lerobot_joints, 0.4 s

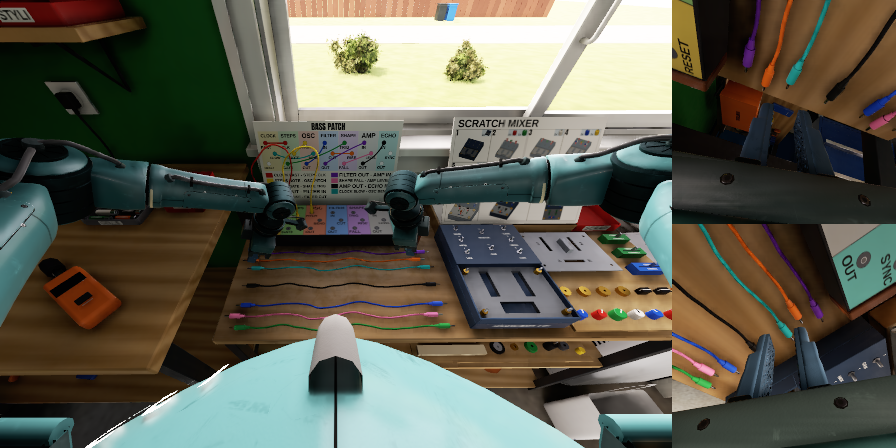R joints 92 30 -114 95 76 -82 -2, 482 -194 91, 10 -32 -94, 94 -29 20, 21. L joints 90 26 -117 91 76 -89 -13, 473 216 76, 3 48 -88, -99 -13 -10, 21. Torso joints 371. Base. Head 0 46. Camera 110 0 560, 70 0 -72, 0 -100 0
{"right_j1.pos": 91.6, "right_j2.pos": 30.2, "right_j3.pos": -113.9, "right_j4.pos": 95.5, "right_j5.pos": 76.0, "right_j6.pos": -81.7, "right_j7.pos": -2.5, "right_grip.pos": 19, "left_j1.pos": 90.0, "left_j2.pos": 25.8, "left_j3.pos": -117.5, "left_j4.pos": 90.7, "left_j5.pos": 76.4, "left_j6.pos": -88.5, "left_j7.pos": -12.7, "left_grip.pos": 19, "t1.pos": 370.6, "forward.pos": 0.0, "left.pos": 0.0, "turn_left.pos": 0.0, "pan.pos": -0.1, "tilt.pos": 45.9}

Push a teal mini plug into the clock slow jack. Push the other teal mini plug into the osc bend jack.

{"right_j1.pos": 90.3, "right_j2.pos": 28.3, "right_j3.pos": -119.2, "right_j4.pos": 90.7, "right_j5.pos": 75.3, "right_j6.pos": -87.5, "right_j7.pos": -16.2, "right_grip.pos": 19, "left_j1.pos": 85.3, "left_j2.pos": 18.9, "left_j3.pos": -121.0, "left_j4.pos": 82.3, "left_j5.pos": 75.3, "left_j6.pos": -91.2, "left_j7.pos": -19.9, "left_grip.pos": 19, "t1.pos": 370.6, "forward.pos": -0.1, "left.pos": 0.0, "turn_left.pos": 0.0, "pan.pos": 0.0, "tilt.pos": 45.8}
